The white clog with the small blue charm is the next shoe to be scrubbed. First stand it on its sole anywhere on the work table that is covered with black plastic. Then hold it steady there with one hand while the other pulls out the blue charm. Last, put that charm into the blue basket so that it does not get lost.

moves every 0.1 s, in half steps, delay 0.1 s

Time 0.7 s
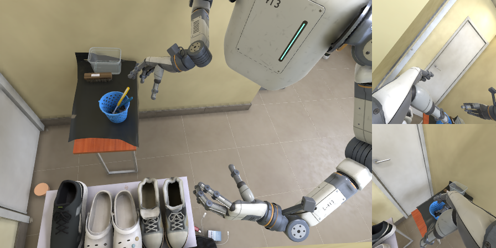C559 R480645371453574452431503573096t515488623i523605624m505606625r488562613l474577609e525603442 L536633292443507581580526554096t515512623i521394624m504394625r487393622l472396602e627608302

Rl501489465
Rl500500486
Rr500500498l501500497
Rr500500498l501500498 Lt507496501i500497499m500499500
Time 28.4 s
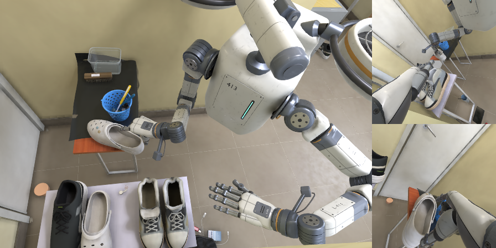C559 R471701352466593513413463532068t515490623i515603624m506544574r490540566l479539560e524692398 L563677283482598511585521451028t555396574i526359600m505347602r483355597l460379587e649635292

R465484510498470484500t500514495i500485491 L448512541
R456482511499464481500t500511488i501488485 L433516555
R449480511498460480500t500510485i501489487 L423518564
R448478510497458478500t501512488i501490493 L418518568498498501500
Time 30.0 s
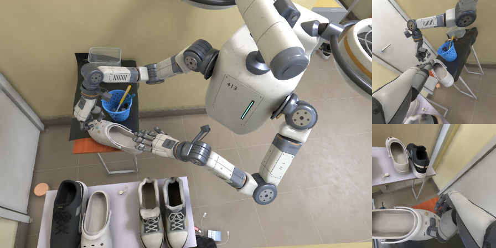C559 R431701364526596502435519426011t517529607i518565607m506544574r490540566l479539559e487676415 L496692337482598510586521454028t555396574i526359600m505347602r483355597l460379587e585675297

R463520514498470484500 L417540552
R475516510497480490500 L416544547e433486537
R487510506499488496500 L418546543e434474525
L423546540e437468522
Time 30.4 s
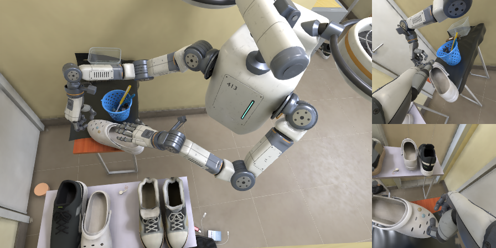C559 R424705366535593507454524415010t518529607i518565607m506544574r490540567l479539560e476668410 L478701348482598509586520454028t555396574i526359600m505347602r483355597l460379587e569675307

R500500500 L442544529e453474521
L465542513e472482512
L485546503e490492503
L498544497e499498496
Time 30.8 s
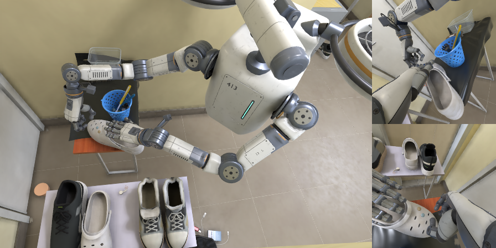C559 R424705367535593508455524414010t518529606i518565607m506544574r490540567l479539560e475667410 L467710354482598509586521454028t555396574i526359600m505347602r483355597l460379587e558669312

L504542495e505502497
L505542494
L507540495
L507542495
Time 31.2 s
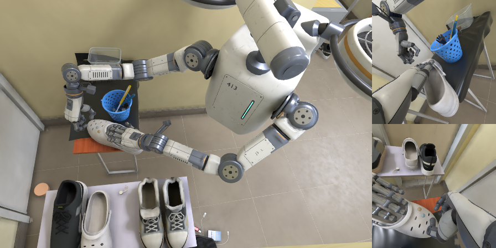C559 R424705367535593507455524414010t518529606i518565607m506544574r490540567l479539560e475667410 L467719353480598510586522454030t555396574i526359600m505343598r483355597l460379587e558670312

L507536495m499504505
Lm499504506
Lm499505507r499504505
Lm499506508
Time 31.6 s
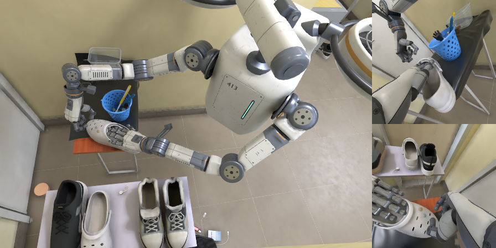C559 R424705367535593507455524414010t518529606i518565607m506544574r490540567l479539560e475667410 L468722353477597511585525454031t555396574i526359600m505341594r483351592l460379587e560672313

Lm499508510r498505506
Lm499509511r498506507
Lm499510511r498507508
Lm499510512r499507508
Lm500511512r499507508
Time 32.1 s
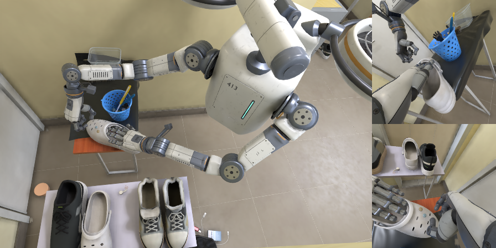C559 R424705367535593507455524414010t518529606i518565607m506544574r490540567l479539560e475667410 L467722353477597511585526454031t555396574i526359600m504342596r482352594l460379587e560672313

Lm500511512r499508509
Lm500513513r499508509
Lm500512513
Lr499508508e485482493
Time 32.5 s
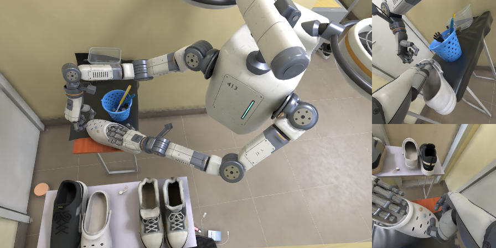C559 R424705367535593507455524414010t518529606i518565607m506544574r490540567l479539560e475667410 L467721354476596511585527454030t555396574i526359600m504344598r482354597l460379587e560672313

Lm500514515e482474486
Rt500502499i500499500 L504514492m501513513
R502506499t501510496i501492497m500500498r500500498l500500498 L501502494m501514514
R503506498t500502499i500499500m500500501r500500499l500500499 L495490496495500489500m501514514
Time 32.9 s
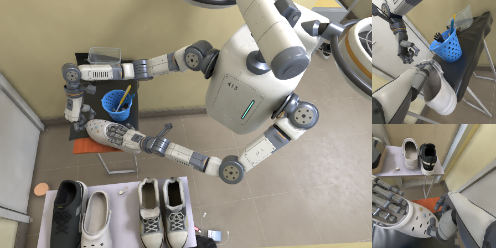C559 R424705367535593507455524414009t518530606i518565607m506544574r490541566l479539560e475667410 L467721354476596511585526454029t555396574i526359600m504345600r482356598l460378587e559669310

R504506499t501510496i502490496m500500499r500500498l500500498 L490482500494500492500m500513513r499506506
R503506500t500498501i500499501m500500501r500500501l500500501 L487482502495500496500r499502502e486494512
R504508499t501507497i502491496m500500498r500500498l500500499 L481490508494500499500m499509508r500500501e484494516
R503508498t499494503i499505503m500500501r500500501l500500501 L483504510496500501500m499504503r500494494e482492516
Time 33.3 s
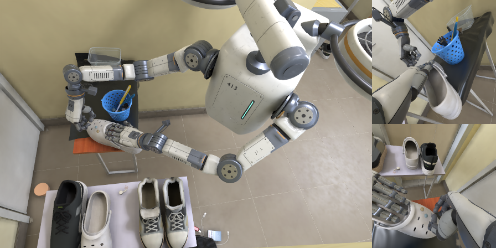C559 R425706366535593507455524414000t518537604i519558605m506543573r490540565l479539559e476668410 L464717354477597509585525453024t555396574i526359600m505356611r482362605l460378587e557668311

R503506498501500502500 L491516504m499501501r501494494e488494511
R504506499 L500526497m500500499r500495494e496498505
R504506499 L505532497m500501500e501502504
R502506499 L507534495m500503503r500499499e501504504
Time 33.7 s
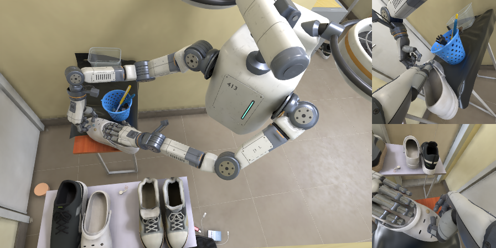C559 R426708366534594508454524414006t517532606i518562608m506543574r490540566l478539559e477669410 L463719355474596508584526452027t555396575i526359600m504350605r482356598l460378587e555667313

R502506499 L508534494m500505505e501502504
R504508499 L510536493m501506507e498498504
R504508499503498500500 L510538493e495496503
R504508499 L511542492m502509511e493496505
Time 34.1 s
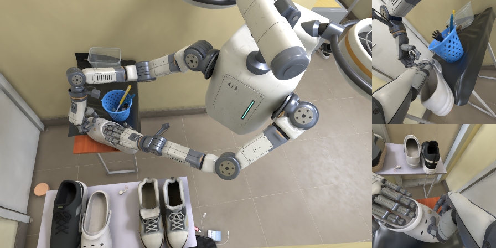C559 R427709366534594508454524414006t517532606i518562608m506543574r490540566l478539559e478670411 L463723355473596509583529453031t555396574i526359600m503341594r482355597l460378587e555668313

R503506498 L511542492m502512515e493496505
R502506499 L513540491m503513517e492494506
L511534492m503515519e492494506
R500502500 L510530490492500486500m503517522r501504506
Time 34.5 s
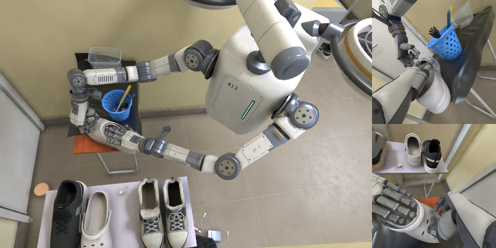C559 R427710366534594509455525414006t517532606i518562608m506543574r490540566l478539559e479670411 L464726355470595510583531453033t555396574i526359600m503337588r482350591l460378586e556668313

L511528492m503519523r501505507
Lm503521525r500506508
Lm503522526r500507508
Lm504524527r500507508
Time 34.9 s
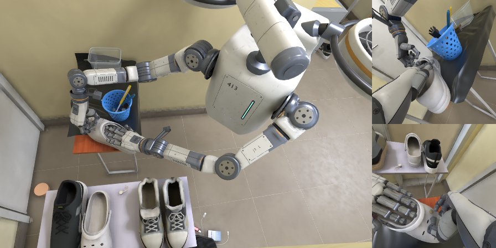C559 R428710366534594509455525414006t517532606i518562608m506543574r490540566l478539559e479671411 L463726355469595510582532453033t555396574i526359600m503337588r482351592l460378586e556668312

Lm504525528r500507508
Lm504527528r500509510
Lm504528529r500510510
Lm504530530r500510510
Lm504531530r500509509
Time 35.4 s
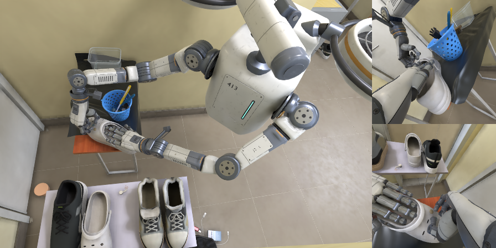C559 R428710366534594509455525414006t517532606i518562608m506543574r490540566l478539559e479671411 L463726355468594511582533453032t555396574i526359600m503339591r483354595l460378586e556668312

Lm504533531r500502503
Lr500497498
Lm505533531r500495495
Lr500495495l500499498
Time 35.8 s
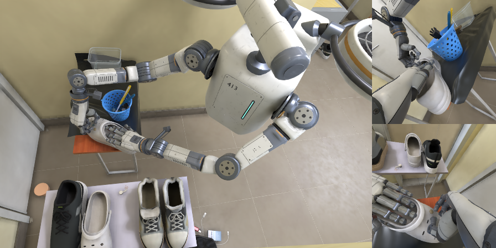C559 R428710366534594509455525414006t517532606i518562608m506543574r490540566l478539559e479671411 L463726355469594511582533453033t555396574i526359600m504338590r483360603l460377586e556668312

Lm505533531
hold
Re498512501 L513530491r499498498e491504501
Re497520502 Le493516497
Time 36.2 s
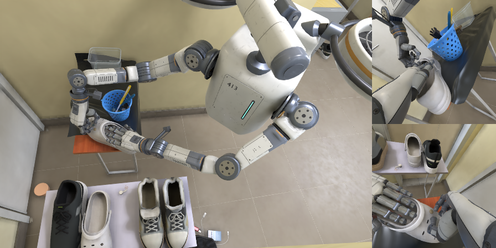C559 R428710366534594509455525414006t517532606i518562608m506543574r490540566l478539559e479671411 L463726355469594511582533453033t555396574i526359600m504338590r483356599l460378587e556668312

R497498500e494524502 Lr498498497e497528500
Re492524503 Le500534503
Re492526503 L513530494m505533531e501538504
R500502500500500500500e492528503 Lr498497497e499540506
